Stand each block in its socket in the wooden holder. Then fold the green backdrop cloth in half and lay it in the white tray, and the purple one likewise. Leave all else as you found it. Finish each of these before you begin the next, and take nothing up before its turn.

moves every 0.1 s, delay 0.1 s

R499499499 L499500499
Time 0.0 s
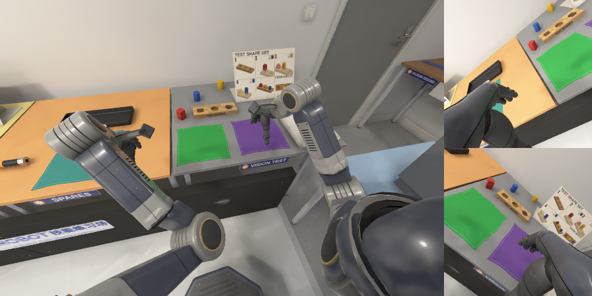C548 R535605365500600500471500596096t515488623i521606624m504606625r487607622l472604602e584607301 L434603329500600500529500404096t515512623i521394624m504394625r487393622l472396602e488600272

B502498503
B507492512
B514484523
R501501501 L501500501 B521477534
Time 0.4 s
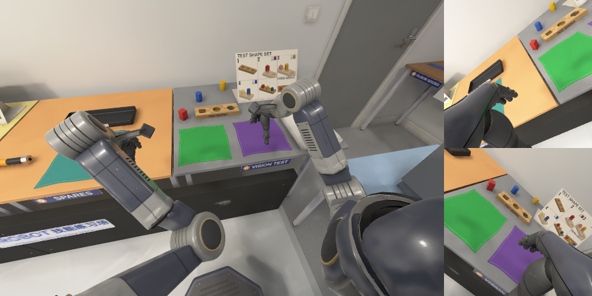C548 R535604366500600500471500596096t515488623i521606624m504606625r487607622l472604602e584607300 L434603330500600500529500404096t515512623i521394624m504394625r487393622l472396602e488601273

B528471544
B534465554
B538460561
B542457567
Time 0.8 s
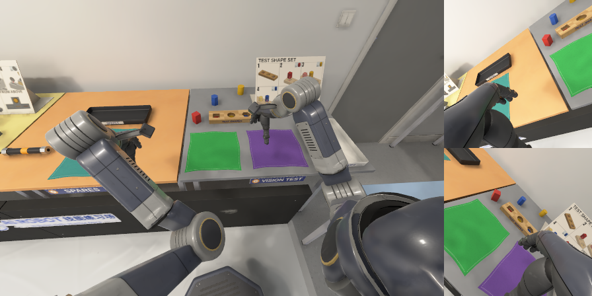C548 R535605365500600500471500596096t515488623i521606624m504606625r487607622l472604602e584607297 L434603330500600500529500404096t515512623i521394624m504394625r487393622l472396602e487600271

B545455571
B547453573
B547453573
B546454572
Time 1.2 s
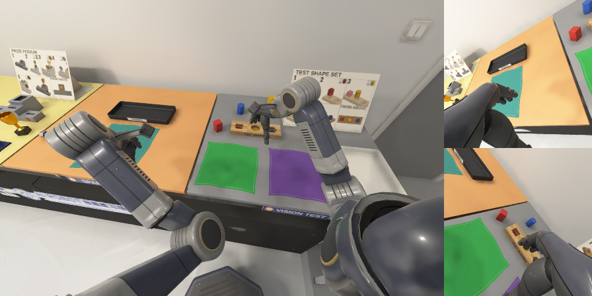C548 R535605365500600500471500596096t515488623i521606624m504606625r487607622l472604602e584607296 L433603329500600500529500404096t515512623i521394624m504394625r487393622l472396602e487600270

B543456569
B540459564
B535463557
B530469548
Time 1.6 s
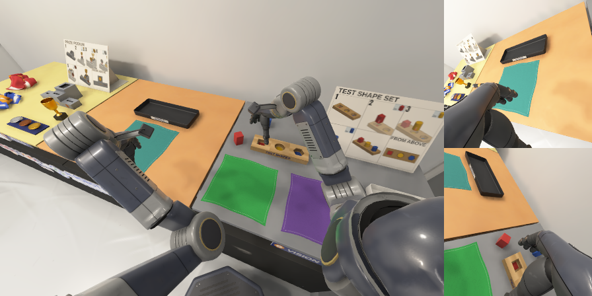C548 R535605365500600500471500596096t515488623i521606624m504606625r487607622l472604602e583607296 L433603329500600500529500404096t515512623i521394624m504394625r487393622l472396602e487600270

B524475539
B518481528
B510488517
hold
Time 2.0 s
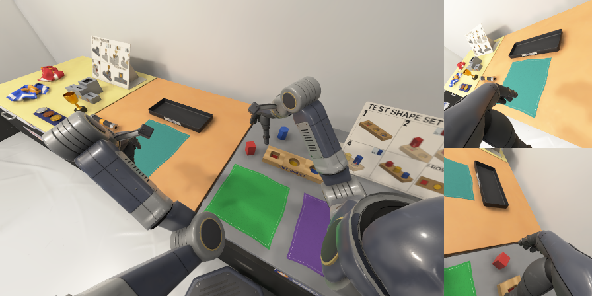C548 R535605364500600499471500596096t515488623i521606624m504606625r487607622l472604602e583606298 L433603328500600500529500404096t515512623i521394624m504394625r487393622l472396602e487600271

hold
hold
hold
hold
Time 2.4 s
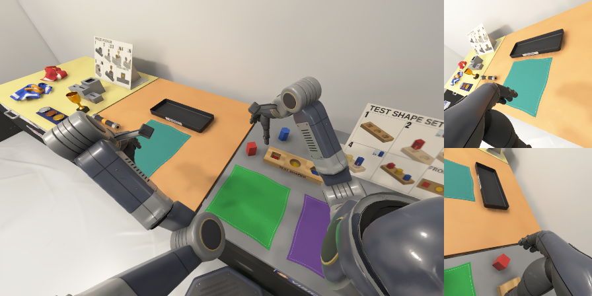C548 R535604365500600500471500596096t515488623i521606624m504606625r487607622l472604602e584607301 L434603329500600500529500404096t515512623i521394624m504394625r487393622l472396602e488600273

hold
hold
hold
hold
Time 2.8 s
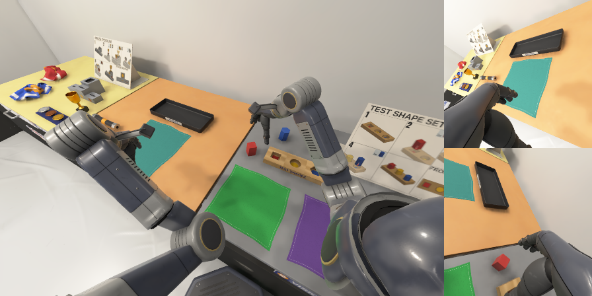C548 R535605365500600500471500596096t515488623i521606624m504606625r487607622l472604602e584607300 L434603329500600500529500404096t515512623i521394624m504394625r487393622l472396602e488600272

R499502499 L499502499
R499509499e500509500 L499510499e500509500
R500517499e500518500 L500518499e500518500
R500522499e499522500 L500522499e499523500
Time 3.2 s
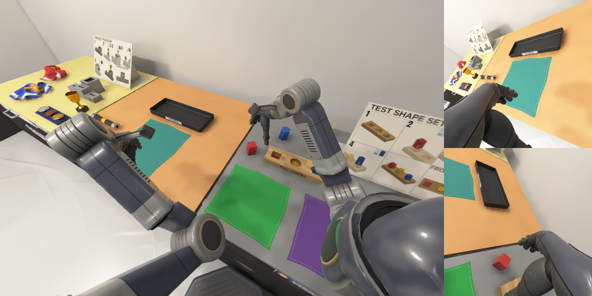C548 R535606365500600500471500596096t515488623i521606624m504606625r487607622l472604602e584606300 L434604329500600500529500404096t515512623i521394624m504394625r487393622l472396602e488600272

R499522499e499522499 L500522499e499522499
R499519498e500520500 L499519498e500519500
R499512498e501515504 L499512498e500514504
hold
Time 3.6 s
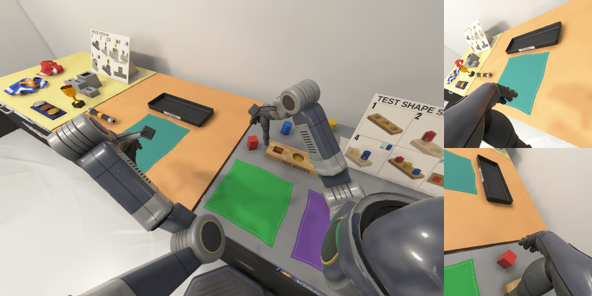C548 R535606365500600500471500596096t515488623i521606624m504606625r487607622l472604602e584607300 L434604329500600500529500404096t515512623i521394624m504394625r487393622l472396602e488600271

L499500499
L499500499
hold
hold
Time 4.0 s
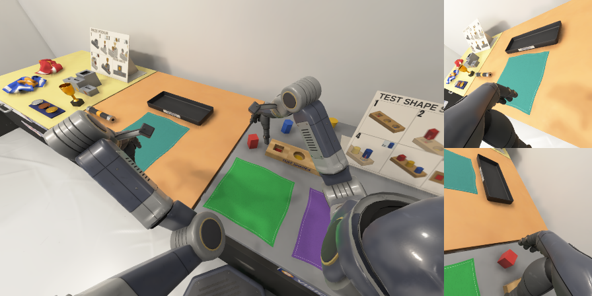C548 R535605365500600500471500596096t515488623i521606624m504606625r487607622l472604602e584606301 L434603329500600500529500404096t515512623i521394624m504394625r487393622l472396602e488600272

hold
Rr500497501
Ri501500500m501500500r500476499l501488505
Ri502500500m502500500r501442481l505457504
Rr502440455l507437481
Ri502500500r502461450l505449456
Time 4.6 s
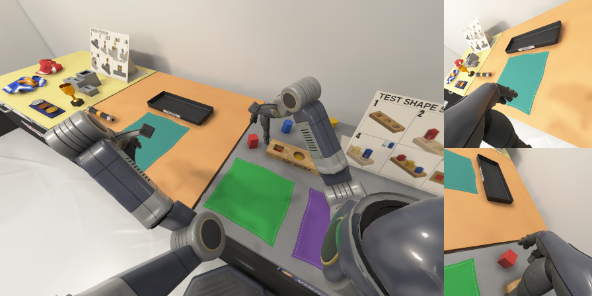C548 R535605365500600500471500596096t515488623i522605624m505606625r487564614l475576609e584607301 L434603329500600500529500404096t515512623i521394624m504394625r487393622l472396602e488600272

Rl503477457
Rr501499488
Rl500501491
R500502503t500505501i500491501m500494500r501500495l500501496
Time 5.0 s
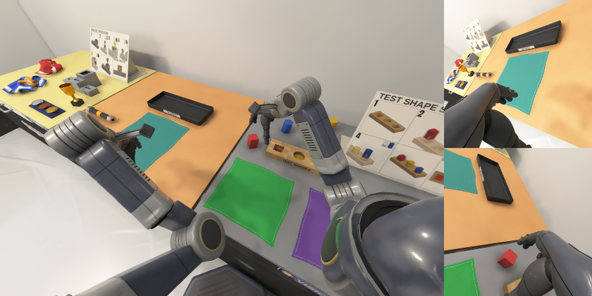C548 R535605365500600500471500596096t515488623i524605624m506606625r490540570l479538563e584607301 L434603329500600500529500404096t515512623i521394624m504394625r487393622l472396602e488600272

R499509513500502500500t500512501i500485501m500488500r500500496
R498516524500504500500i500486500m500488500
R498523535500505500500t500513500i500496500m500488500
R499526539501506499500t500506500i500496500m500495500
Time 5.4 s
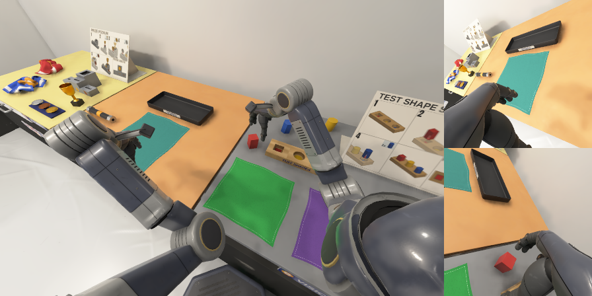C548 R535610373500600499475501597078t515499624i524590625m506595625r490540567l478539560e582607302 L434603329500600500529500404096t515512623i521394624m504394625r487393622l472396602e488600272

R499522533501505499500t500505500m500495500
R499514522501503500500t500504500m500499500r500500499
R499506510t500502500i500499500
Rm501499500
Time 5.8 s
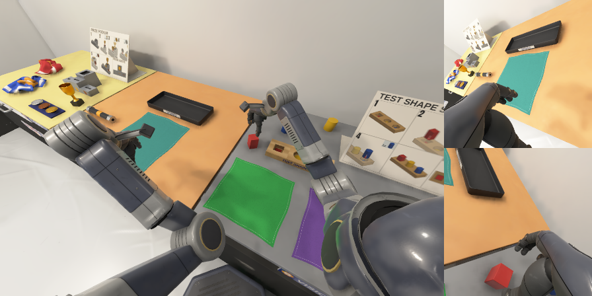C548 R535619386500600499481501598068t515506624i524588625m506589625r490540566l478539560e578606304 L434603329500600500529500404096t515512623i521394624m504394625r487393622l472396602e488600272

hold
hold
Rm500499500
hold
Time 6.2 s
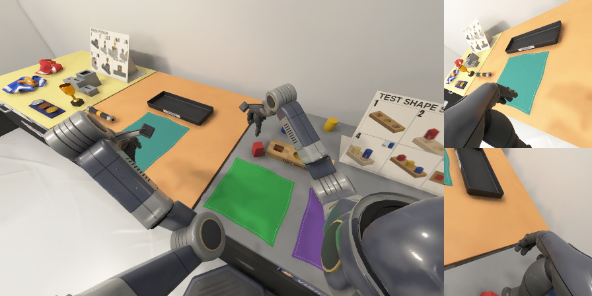C548 R534619386500600500481500598067t515506624i524588625m507588625r490540566l478539560e578607305 L434603329500600500529500404096t515512623i521394624m504394625r487393622l472396602e488600272

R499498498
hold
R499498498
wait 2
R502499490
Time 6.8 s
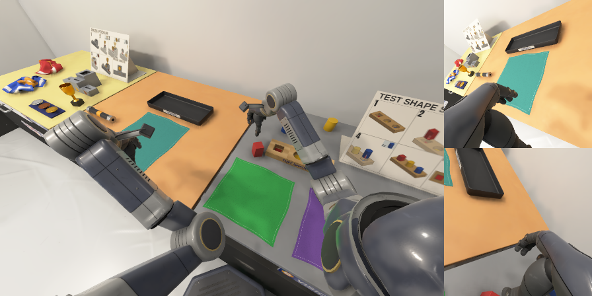C548 R534619386500600500481500598067t515506624i524588625m507588625r490540566l478539560e578607305 L434603329500600500529500404096t515512623i521394624m504394625r487393622l472396602e488600272

R505499480500501500500e507507488
R508501472e509511482
R510504469500501500500
R506510478
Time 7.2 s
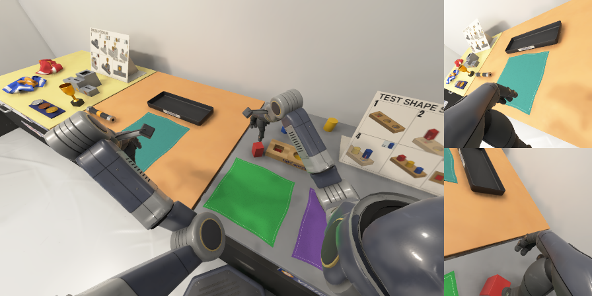C548 R537619377500600500482500598067t515506624i524588625m507588625r490540566l478539560e581610300 L434603329500600500529500404096t515512623i521394624m504394625r487393622l472396602e488600272

R502513490
R500509497
hold
hold
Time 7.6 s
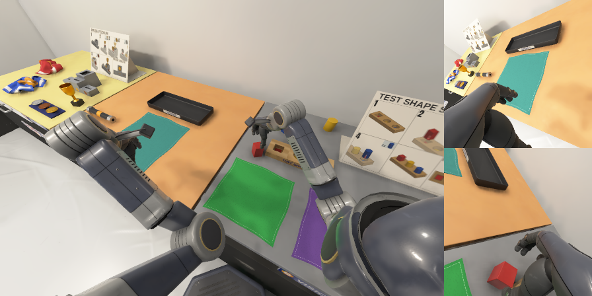C548 R539624373500600500482500598067t515506624i524588625m507588625r490540566l478539560e581615293 L434603329500600500529500404096t515512623i521394624m504394625r487393622l472396602e488600272

hold
R499514499t500506500i500495500m500495500
R499527499
R500526499i500495500m500495500
R500518499t500504500i500495500m500495500
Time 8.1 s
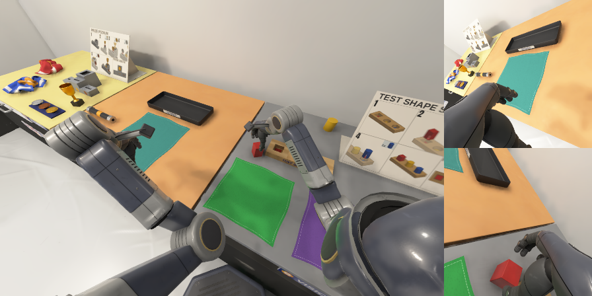C548 R538630373500600500482500598059t515510624i524584625m507584625r490540566l478539560e579618290 L434603329500600500529500404096t515512623i521394624m504394625r487393622l472396602e488600272

R499509498t500504500i500495500m500495500
R499502499t500504500i500495500m500495500
Rt500504500i500495500m500495500
Rt500504500i500495500m500495500
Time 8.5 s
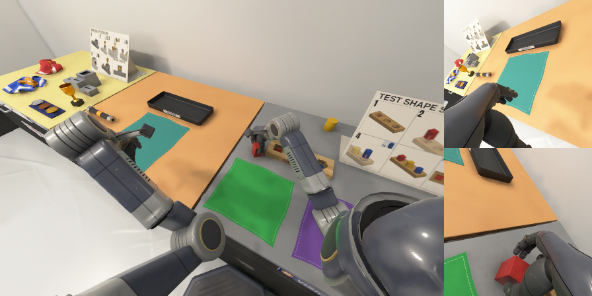C548 R539635373500600500482500598049t515515624i524578625m506579625r490540566l478539560e578620288 L434603329500600500529500404096t515512623i521394624m504394625r487393622l472396602e488600272

Rt500504500i500495500m500495500
Rt500499500i500495500m500495500
Ri500495500m500495500
Ri500495500m500495500
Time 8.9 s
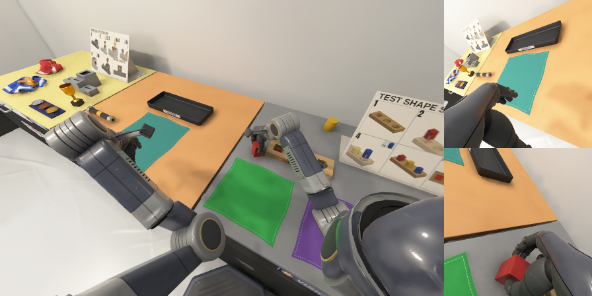C548 R538635373500600500482500598040t515518624i524572625m506573625r490540566l478539560e578620288 L434603329500600500529500404096t515512623i521394624m504394625r487393622l472396602e488600272

Ri500495500m500495500
Ri500495500m500495500
Ri500495500m500495500
Ri500499500m500497500
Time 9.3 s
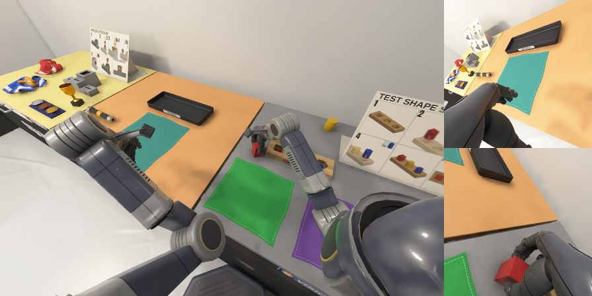C548 R538635373500600500482500598037t515515624i524567626m506567626r490540566l478539560e578620288 L434603329500600500529500404096t515512623i521394624m504394625r487393622l472396602e488600272

Rt501515498i499495498m500495498r500501499l501500499
Rt502528494i498490496m499491495r500500497l501500497
Rt503536490i498485495m499486493
Rr500500497
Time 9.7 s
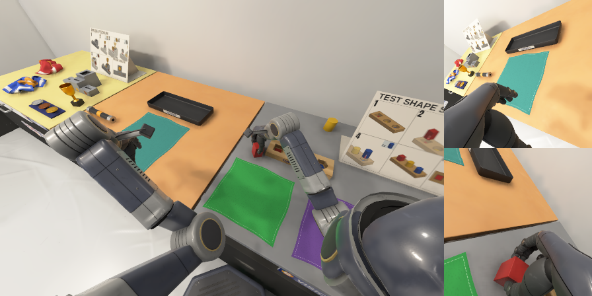C548 R538635373500600500482500598033t516517624i523565625m506565625r490540565l479539559e578620288 L434603329500600500529500404096t515512623i521394624m504394625r487393622l472396602e488600272

R500498498t502534490i498483494m499484493r500500497l501500498
R500490498l501500498
R501479499500502500500r500500497l500500498e507490511
R510468501500509500500r500500497l500500498
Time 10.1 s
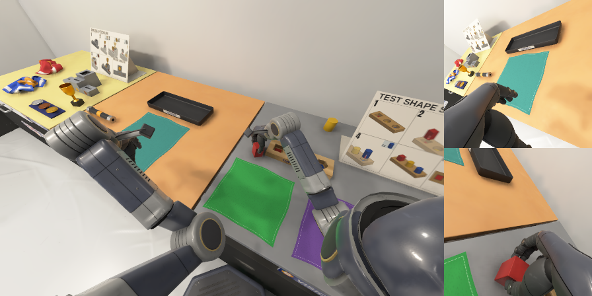C548 R539634373500600500482500598032t515518624i524565625m506565625r490540561l479539556e578620288 L434603329500600500529500404096t515512623i521394624m504394625r487393622l472396602e488600272

R521463502500517500500
R529473502500523500500r500501498l500501498
R534489502500527499500
R536499503500529499500
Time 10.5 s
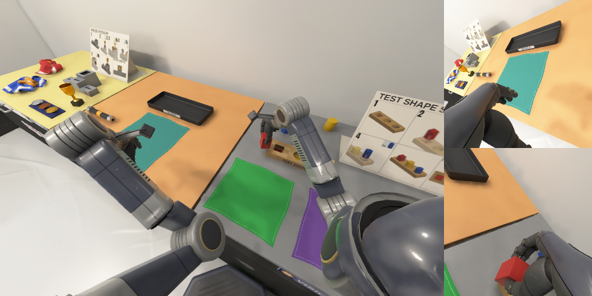C548 R547621374500600500505500600032t515518624i523565625m505565625r490540558l479540553e581614294 L434603329500600500529500404096t515512623i521394624m504394625r487393622l472396602e488600272

R534503503500528500500r499501499l500501498e501498501
R525509502500521500500e501500499
R515513501500512499500
R507509500500506499500r500501499l500501499
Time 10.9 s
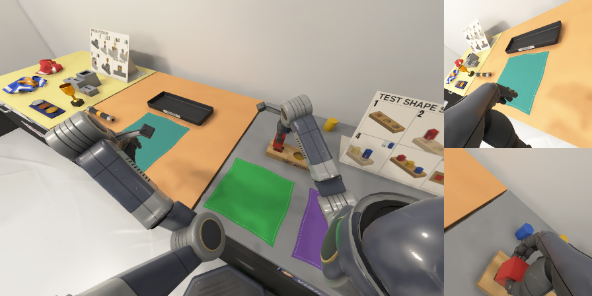C548 R561622376499600500543500590032t515518624i523565625m505565625r490541557l478541551e582614294 L434603329500600500529500404096t515512623i521394624m504394625r487393622l472396602e488600272

hold
hold
hold
R500503499500498500500
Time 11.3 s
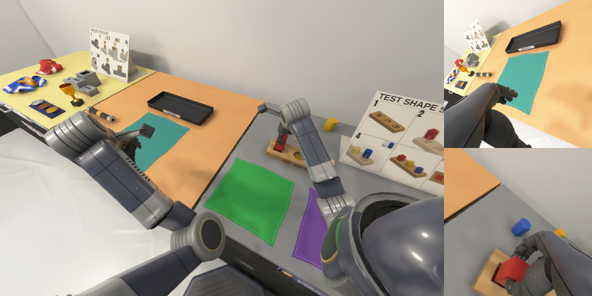C548 R563625376500600500548500588032t515518624i523565625m505565625r490542556l478542551e581615293 L434603329500600500529500404096t515512623i521394624m504394625r487393622l472396602e488600272

R500507500501497500500
R500508500
R499507499
R500507499
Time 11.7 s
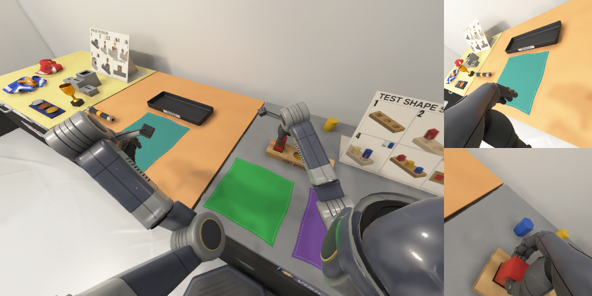C548 R563628376500600501546499589032t515518624i523565625m505565625r490542556l478542551e581616291 L434603329500600500529500404096t515512623i521394624m504394625r487393622l472396602e488600272

R500508499
R499509499
R499509498
R500505499500500500500
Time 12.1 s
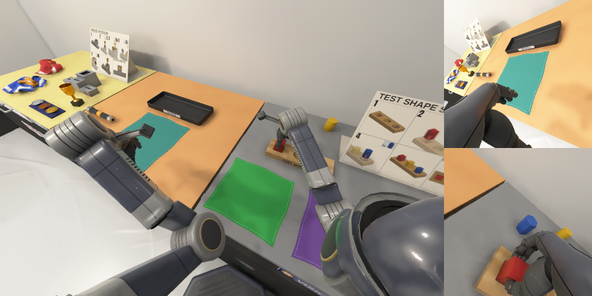C548 R563632376500600500546500589032t515518624i523565625m505565625r490542556l478542551e580618289 L434603329500600500529500404096t515512623i521394624m504394625r487393622l472396602e488600272

R500501499
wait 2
Rt501518497i499491498m500492497
R499499499t500501500i500500501m500499500
Rt500499500i500502500m500501500
Rt500498500i500503500m500503500
Rt500497499i500504499m500504499
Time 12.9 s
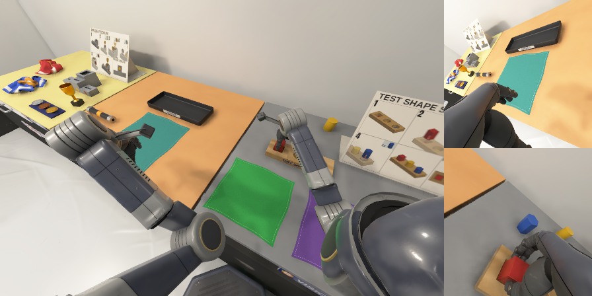C548 R563633377500600500546500589035t515516624i524566626m506566626r490542556l478542551e580618289 L434603329500600500529500404096t515512623i521394624m504394625r487393622l472396602e488600272

R500498498t500494500i500510500m500511500r500499502l500499501
R500492499t500488500i500517500m500518500r500497503l501497503
R499485499t500486500i500520500m500521500r500499506l500499504
R499476499t500492500l500499503
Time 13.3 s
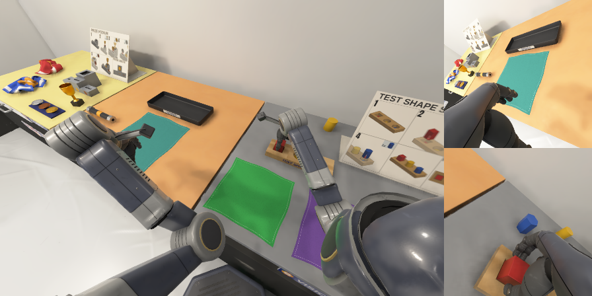C548 R563632376500600500546500589052t515510624i524577626m506577625r490541558l478541552e580618289 L434603329500600500529500404096t515512623i521394624m504394625r487393622l472396602e488600272

R502469500500499499500m501507500r500500504l501499506e509484516
R515469508500495494500r500500502
R530474518500491488500i500501500r500500502
R541486525500488484500r500500502
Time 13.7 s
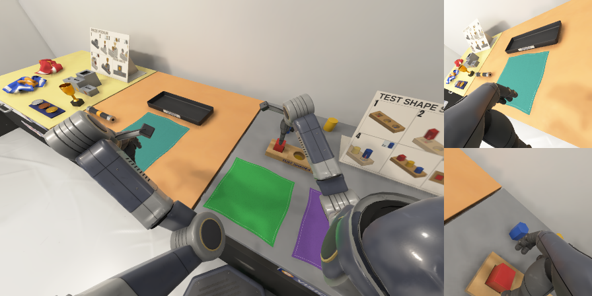C548 R566620378504600501543498590074t515502624i524591625m506591625r490540563l479539558e584612295 L434603329500600500529500404096t515512623i521394624m504394625r487393622l472396602e488600272

R548498529500485482500r500500502
R550504530500484481500r500500502e517485498
R550505529500485481500e516485498
R550505529501485480500e513487499
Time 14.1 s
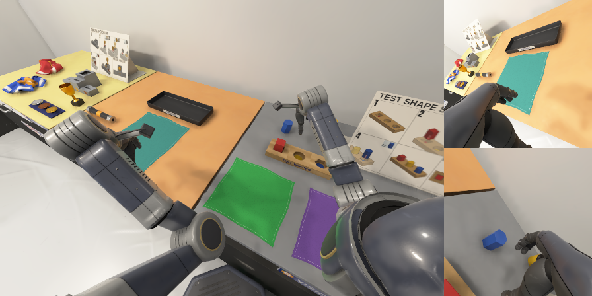C548 R587618391529596503521490597075t515502624i524591625m507591625r490540565l479539559e591604297 L434603329500600500529500404096t515512623i521394624m504394625r487393622l472396602e488600272

R550506529501484480500e511488500
R551506529501484480500e510486502
R549505528501485481500
R540504522501487485500
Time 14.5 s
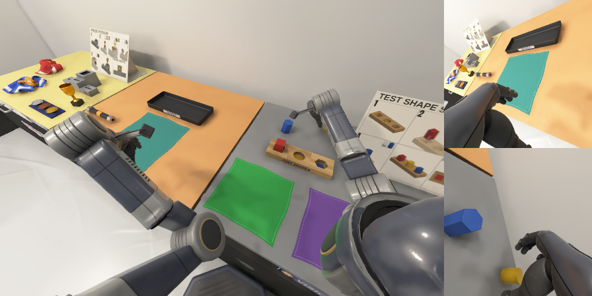C548 R611620405554583513495488599075t515502624i524591625m507591625r490540566l479539559e596598297 L433603329500600500529500404096t515512623i521394624m504394625r487393622l472396602e487600272

R528503515501491489500
R514501508501495494500
hold
hold
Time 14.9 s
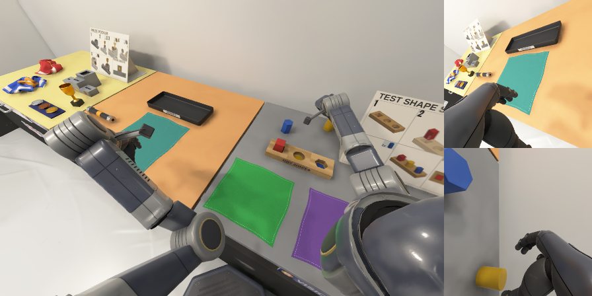C548 R624621413565573521479490597075t515502624i524591625m507591625r490540566l479539559e597593299 L433603329500600500529500404096t515512623i521394624m504394625r487393622l472396602e487600272

R499499498
R502502499t500505500i500495500m500496500
R516518501t500506500m500495500
R530534504t500506500i500495500m500495500
